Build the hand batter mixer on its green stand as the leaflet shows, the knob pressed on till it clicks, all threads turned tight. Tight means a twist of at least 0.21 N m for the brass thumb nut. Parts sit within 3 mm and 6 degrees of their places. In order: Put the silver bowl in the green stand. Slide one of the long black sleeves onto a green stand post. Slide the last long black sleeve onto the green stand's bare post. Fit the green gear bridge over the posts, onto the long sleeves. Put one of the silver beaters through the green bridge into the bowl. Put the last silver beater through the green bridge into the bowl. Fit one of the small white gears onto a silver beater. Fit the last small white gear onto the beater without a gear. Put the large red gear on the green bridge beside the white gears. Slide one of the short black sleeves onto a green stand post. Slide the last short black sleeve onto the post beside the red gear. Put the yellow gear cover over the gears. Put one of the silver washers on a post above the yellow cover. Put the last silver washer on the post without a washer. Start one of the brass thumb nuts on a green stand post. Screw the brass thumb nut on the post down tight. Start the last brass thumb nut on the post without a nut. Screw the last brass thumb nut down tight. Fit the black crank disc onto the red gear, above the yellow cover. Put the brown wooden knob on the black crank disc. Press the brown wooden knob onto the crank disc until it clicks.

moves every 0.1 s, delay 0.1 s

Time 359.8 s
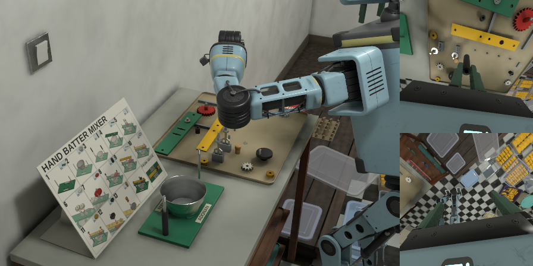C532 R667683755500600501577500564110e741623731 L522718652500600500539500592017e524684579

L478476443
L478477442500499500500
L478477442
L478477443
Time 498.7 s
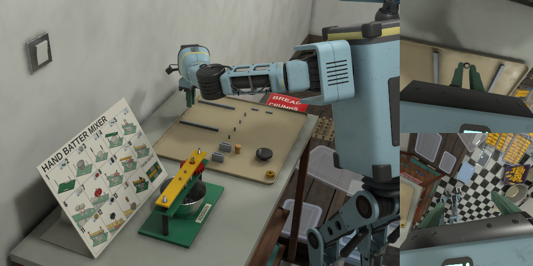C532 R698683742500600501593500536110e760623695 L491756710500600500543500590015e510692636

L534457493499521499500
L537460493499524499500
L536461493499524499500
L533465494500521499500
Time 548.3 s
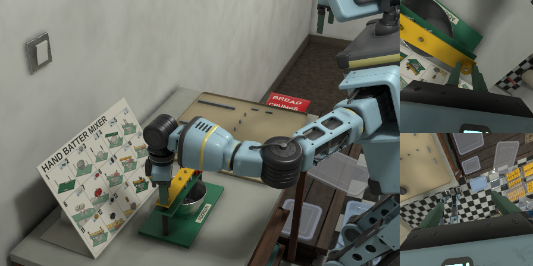C532 R618683731500600501551500586110e695623732 L475731535501600500498500400026e547680507

hold
hold
L500501500500498500500
L500501500500488500500
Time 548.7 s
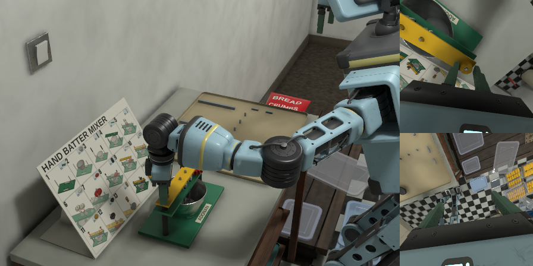C532 R618683731500600501551500586110e695623732 L475731535501600500498500400034e547680507

L500500500500476500500
L500500500500462500500
L500500500500452499500
L500500500499448499500
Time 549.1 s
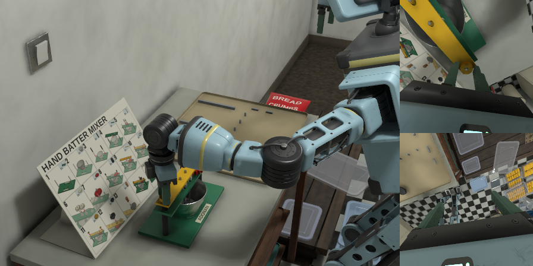C532 R618683731500600501551500586110e695623732 L475731535501600500540500408034e547680507

L500500500499448500500
L500500500499448500500
L500500499500447500500
L500500500500447500500
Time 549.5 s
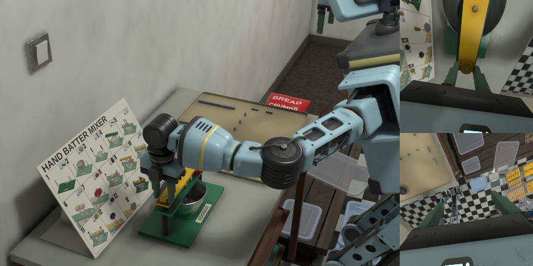C532 R618683731500600501551500586110e695623732 L475731535501600500593499463034e547681507

L500500500499447500500e500497499
L500500500499447499500
L500499500500447499500
L500500500500447500500
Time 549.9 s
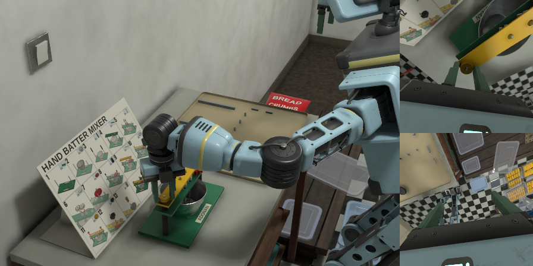C532 R618683731500600501551500586110e695623732 L475731535501600500592499540034e547680507

L500501500499447500500
L500500500499447500500
L500499500499448500500
L500500500500448500500
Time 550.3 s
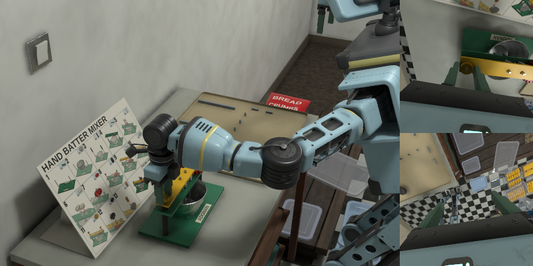C532 R618683731500600501551500586110e695623732 L475731535501600500537500593034e547681507

L500500500500447499500
L500500500499447499500
L500500500499447500500
L500500500499447500500
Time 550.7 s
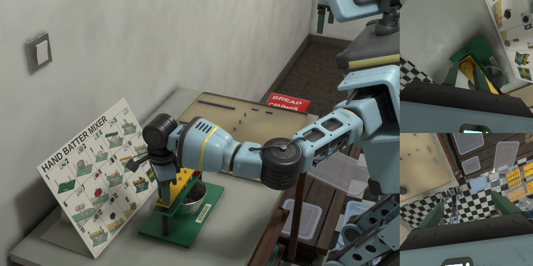C532 R618683731500600501551500586110e695623732 L475731535501600500461500592034e547681507

L500500500500447500500
L500500501500448499500
L500500500499448499500e501497500
L500500500499447500500
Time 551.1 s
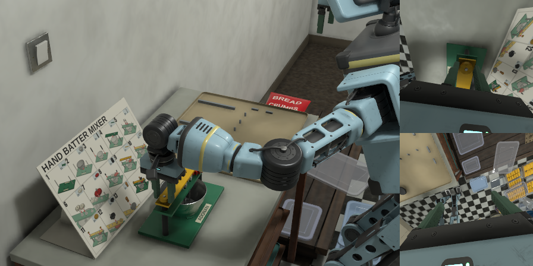C532 R618683731500600501551500586110e695623732 L475731535501600501407501537034e547682507

L500500500499447500500
L501501500500447499500
L500500500500450499500
L500500499499459500500
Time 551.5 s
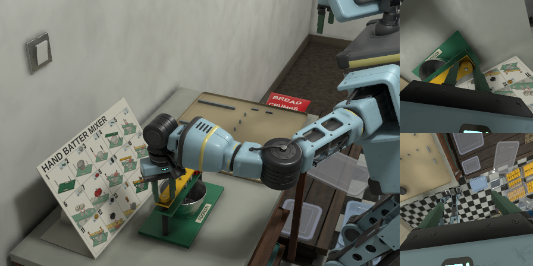C532 R618683731500600501551500586110e695623732 L475731535501600500405501470034e547681507

L500500500499471500500
L500500500500485500500
hold
hold
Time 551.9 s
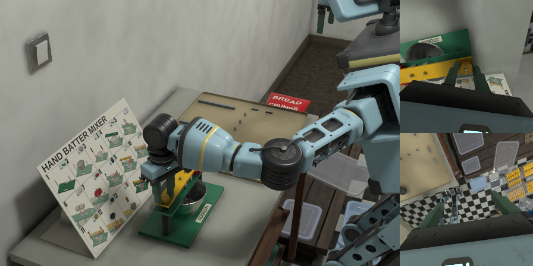C532 R618683731500600501551500586110e695623732 L475731535501600500428501431034e547682507

L500500500500500500480
hold
hold
hold
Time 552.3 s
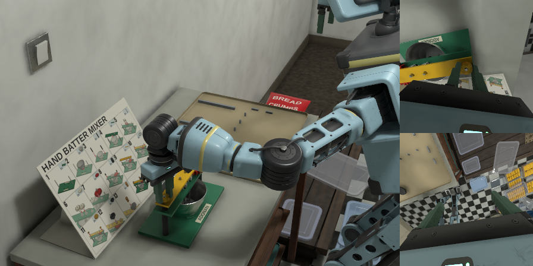C532 R618683731500600501551500586110e695623732 L475731535501600500428501431025e547682507

hold
L500500500500507500500
L500500500500517500500
L500500500500530500500
L500500500501541500500
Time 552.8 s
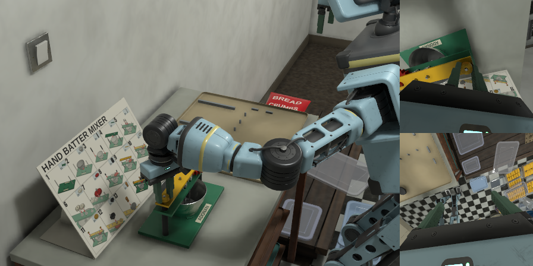C532 R618683731500600501551500586110e695623732 L475731535501600500417501444025e547682507

L500500500501548501500
L500500500501550501500
L500500500501550500500
L500500500501551500500
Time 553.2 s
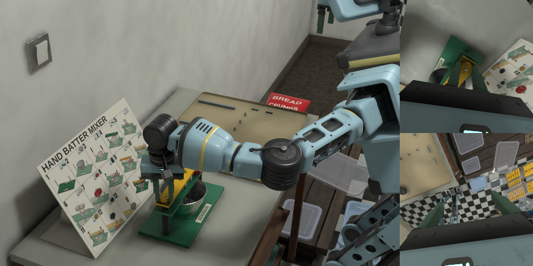C532 R618683731500600501551500586110e695623732 L475731535501600500401501511025e547682507

L500500500501551500500
L500500500501550500500
L500500500501550501500
L500500500501551501500
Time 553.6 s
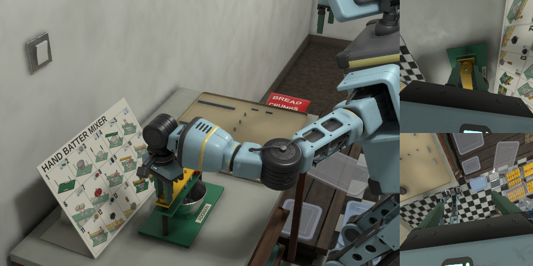C532 R618683731500600501551500586110e695623732 L475731535501600500428501570025e547682507

L500500500501551500500e500496499
L500500500501550500500
L500500500501550500500
L500500500502551500500
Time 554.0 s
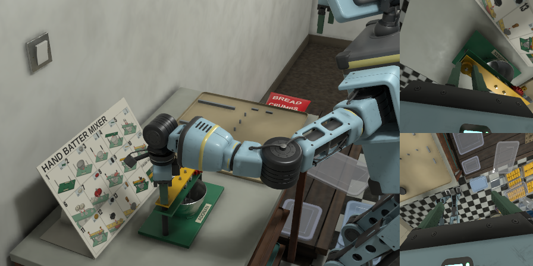C532 R618683731500600501551500586110e695623732 L475731535501600499504501600025e547681507

L500500500502551500500
L500500500502550500500
L500500500501543500500
L500500500501534500500
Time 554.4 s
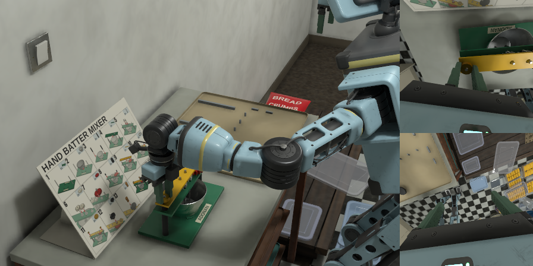C532 R618683731500600501551500586110e695623732 L475731535501600500565500576025e547681507

L500500500501526500500
L500500500501520500500
L500500500501518500500
L500500500501517500500
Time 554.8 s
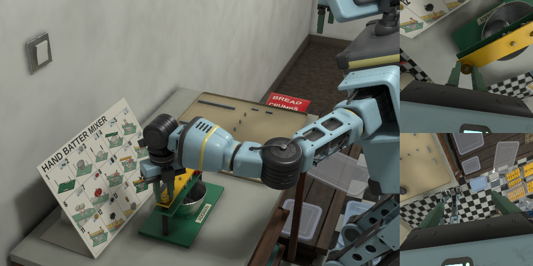C532 R618683731500600501551500586110e695623732 L475731535501600500590499543025e547681507

L500500500501517500500
L500500500501518500500
L500500500500518500500
L500500500500517500500
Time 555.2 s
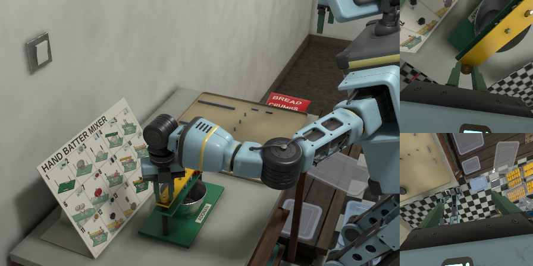C532 R618683731500600501551500586110e695623732 L475731535501600500599499515025e547681507

L500500500500517500500
L500500500500517500500
L500500500501517500500
L500500500501517500500
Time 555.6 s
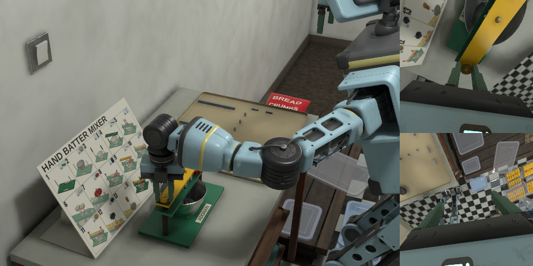C532 R618683731500600501551500586110e695623732 L475731535501600500600499493025e547681507

L500500500500518500500
L500500500500518500500
L500500500500517500500
L500500500500517500500
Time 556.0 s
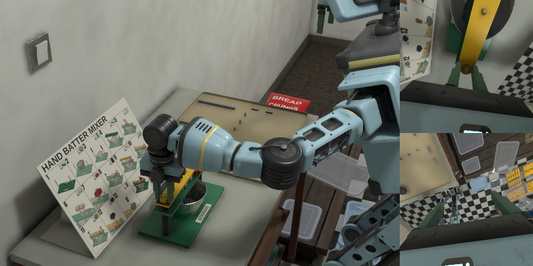C532 R618683731500600501551500586110e695623732 L475731535501600500593499464025e547681507

L500500500500518500500
L500500500501518500500
L500500500501515500500
L500500500500510500500
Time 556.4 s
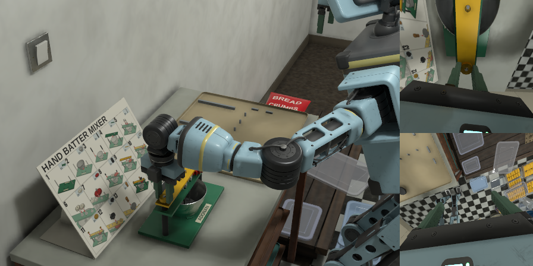C532 R618683731500600501551500586110e695623732 L475731535501600500581499442025e547681507

L500500500500499500500
hold
hold
hold
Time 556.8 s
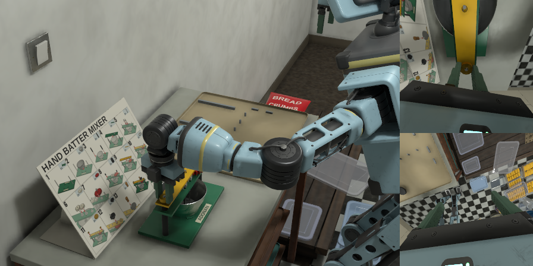C532 R618683731500600501551500586110e695623732 L475731535501600500580499440025e547681507

hold
L500500500500503500500
L500500500500506500500
L500500500500506500500
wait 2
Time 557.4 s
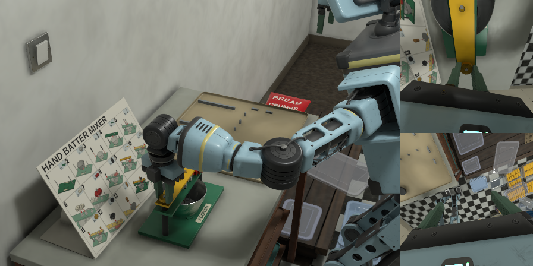C532 R618683731500600501551500586110e695623732 L475731535501600500577499437025e547681507

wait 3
L500501500
hold
hold
L500501500500505500500
L500501500500509500500
L500501500500511500500
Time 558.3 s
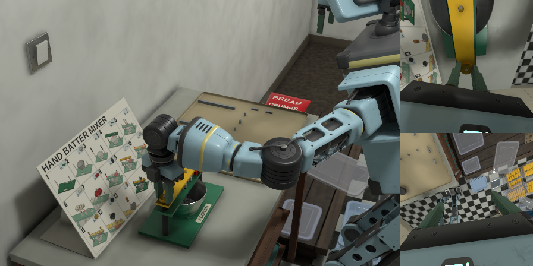C532 R618683731500600501551500586110e695623732 L475731535501600500576499435025e547681507

L500501500500511500500
L500501500500508500500
hold
hold
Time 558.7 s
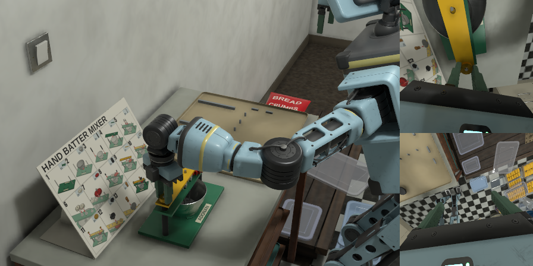C532 R618683731500600501551500586110e695623732 L475731535501600500567500426025e547681507

L500501500500502500512
hold
hold
hold
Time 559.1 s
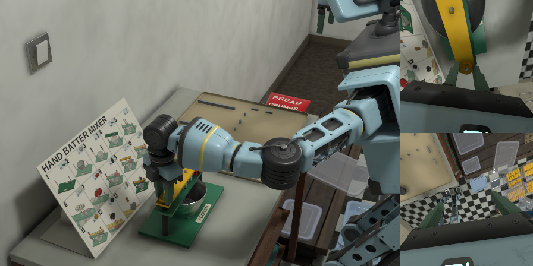C532 R618683731500600501551500586110e695623732 L475732535501600500566500425038e547681507

L500500500500500500500
hold
hold
L500488500
L501477503500500500504
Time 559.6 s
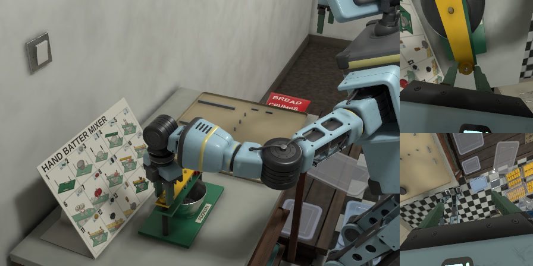C532 R618683731500600501551500586110e695623732 L475731535501600500566499425037e547681507

L505471517500499500500
L510474533500497500500
L514486547500496500500
L517498554500495500500
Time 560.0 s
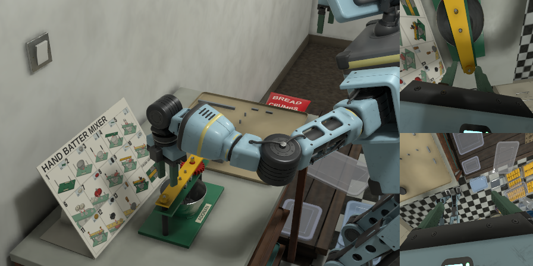C532 R618683731500600501551500586110e695623732 L478720544501600500568500427041e546679508

L518504558500495500500
L518504557500495500500
L517505558500495499500
L517505558500495499500
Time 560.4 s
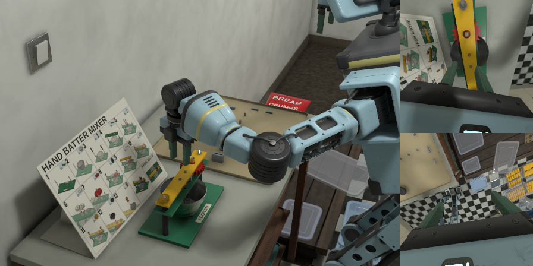C532 R618683731500600501551500586110e695623732 L486721569500600500573500432041e541682515

L517504558500495500500e485505530
L518504557500495500500
L518504558500495500500
L518505558500495500500e487503538
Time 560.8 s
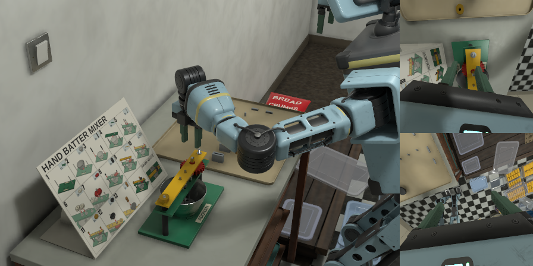C532 R618683731500600501551499586110e695623732 L494723594501600500578499438041e535685528

L517508557500495500500e489499538
L516514554500495500500
L513528545501496501500
L510544534500497500500
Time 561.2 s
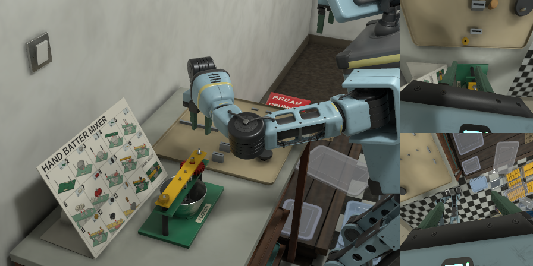C532 R618683731500600501551500586110e695623732 L502728618500600500583500444041e530686546

L505552518500498500500
L502553507
L501545501
L500533500
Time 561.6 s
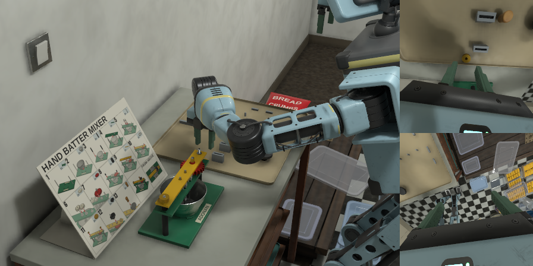C532 R618683731500600501551500586110e695623732 L504750625501600499584499446041e531696553

L500521499
L500512499
hold
L500501500
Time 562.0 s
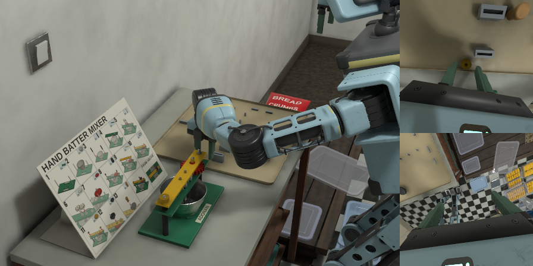C532 R618683731500600501551500586110e695623732 L504758625500600500584500446041e533700553

hold
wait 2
L499509499501499500500
L498517497
L499518497
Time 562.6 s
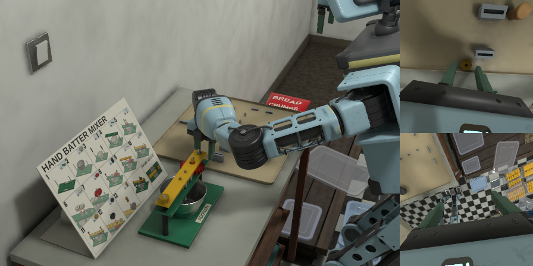C532 R618683731500600501551500586110e695623732 L504759625500600501584500446041e533701553

L500512499
L500506500
L500502500
hold
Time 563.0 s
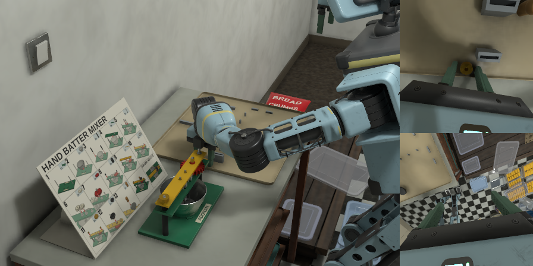C532 R618683731500600501551500586110e695623732 L504765624500600501584500446041e534703553

L500500500500500501477
hold
L500500500500500500500
hold
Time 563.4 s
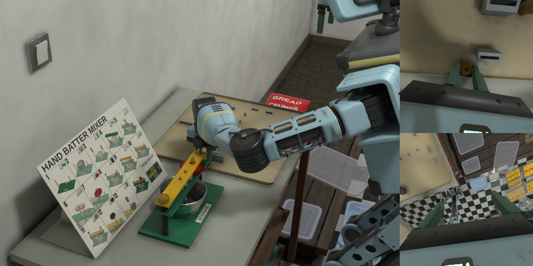C532 R618683731500600501551500586110e695623732 L504765624499600501584501446026e534703553

hold
hold
L500488500
L500475499500498500490
L499464496500489500500
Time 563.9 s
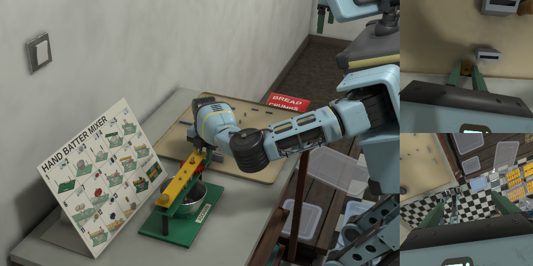C532 R618683731500600501551500586110e695623732 L504763624500600501584501446026e534702552

L499461491500479499500
L499465487500470499500
L498472484500463500500
L498477483500460500500
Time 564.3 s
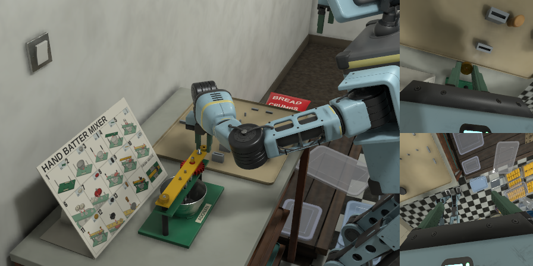C532 R618683731500600501551500586110e695623732 L503748621500600501596500472025e532697548

L497477482500459499500
L498477483500460499500
L498476483500460499500
L498476483499460499500
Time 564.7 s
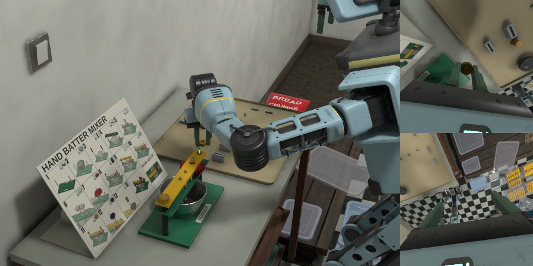C532 R618683731500600501551500586110e695623732 L502739614500600501597500524025e532694542

L497477483499459500500
L497477483500459500500e500484486
L498477483500460499500e500481485
L498476483500460499500e501482486
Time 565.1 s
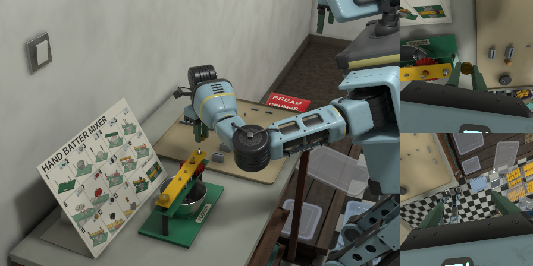C532 R618683731500600501551500586110e695623732 L501728606500600501560499580025e533690537

L498477483500459499500e502482487
L498477483500459500500e503485487
L498478483499461500500e503482487
L498484485499465499500e503485489
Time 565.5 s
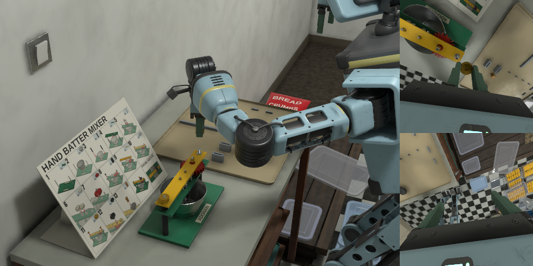C532 R618683731500600501551500586110e695623732 L500717598500600502504498600025e534682531

L498490488500470499500
L498503493500482500500
L499513497500493500500
L500514499
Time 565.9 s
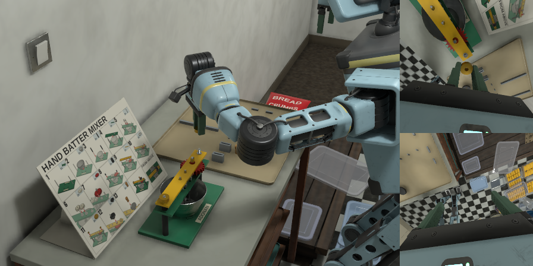C532 R618683731500600501551500586110e695623732 L499714593500600501463499593025e535678527

L500509500
hold
hold
hold
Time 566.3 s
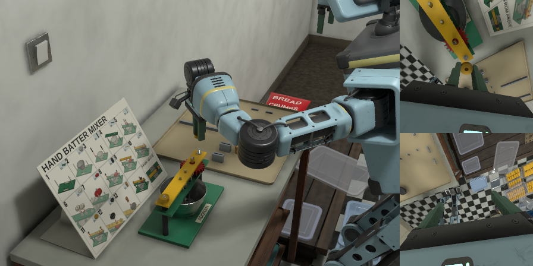C532 R618683731500600501551500586110e695623732 L499718593500600501461499592025e535680526

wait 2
L501510499
L501520499499500500500
L501522499
L500517500
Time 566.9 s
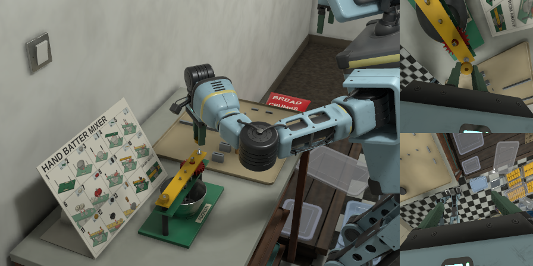C532 R618683731500600501551500586110e695623732 L499723593500600500462500592025e536681526

L501510499
hold
hold
hold
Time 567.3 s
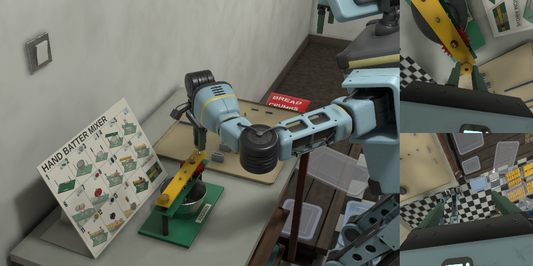C532 R618683731500600501551500586110e695623732 L500727592500600500462500592025e536683525

L500500501
L500501501
L500502500
L500504500
L500505500
L500505500
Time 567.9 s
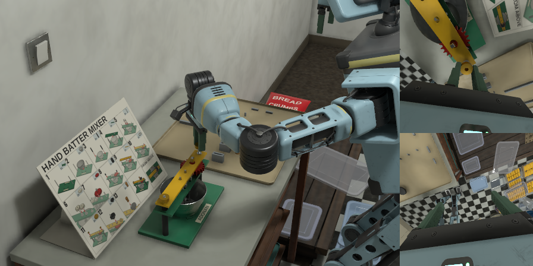C532 R618683731500600501551500586110e695623732 L500727593500600500462500592025e536683525

L500505500
L500504500
L500504500
L500505500
